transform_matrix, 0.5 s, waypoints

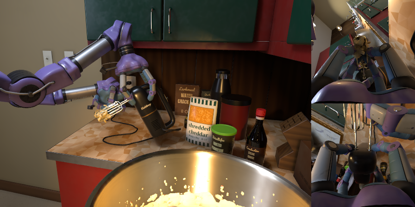R 761 -137 205, 15 -28 -95, 87 49 -1, 79, tips 0 -45 178, 46 1 178, -1 53 179, -49 0 179. L 643 -95 158, -32 -93 -15, -21 23 -95, 9, tips 0 16 173, 15 -4 173, 2 -13 172, -7 1 167. Camera 417 -916 433, 45 85 -28, 88 -47 1
right matrix: -0.466 0.872 0.154 0.761 0.824 0.490 -0.284 -0.137 -0.323 -0.006 -0.946 0.205; gripper: 0.079; thumb: 0.000 -0.045 0.178; index: 0.046 0.001 0.178; middle: -0.001 0.053 0.179; ring: -0.049 0.000 0.179
left matrix: -0.923 -0.212 -0.320 0.643 0.272 0.229 -0.935 -0.095 0.272 -0.950 -0.154 0.158; gripper: 0.009; thumb: 0.000 0.016 0.173; index: 0.015 -0.004 0.173; middle: 0.002 -0.013 0.172; ring: -0.007 0.001 0.167

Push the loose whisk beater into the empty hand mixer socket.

right matrix: -0.465 0.870 0.163 0.760 0.821 0.493 -0.288 -0.137 -0.330 0.000 -0.944 0.207; gripper: 0.064; thumb: 0.000 -0.016 0.165; index: 0.005 -0.005 0.157; middle: -0.003 0.007 0.158; ring: -0.004 0.002 0.156
left matrix: -0.909 -0.222 -0.353 0.651 0.297 0.250 -0.921 -0.093 0.293 -0.942 -0.161 0.170; gripper: 0.000; thumb: 0.003 0.000 0.163; index: -0.002 0.011 0.163; middle: -0.013 0.010 0.155; ring: 0.017 -0.011 0.143
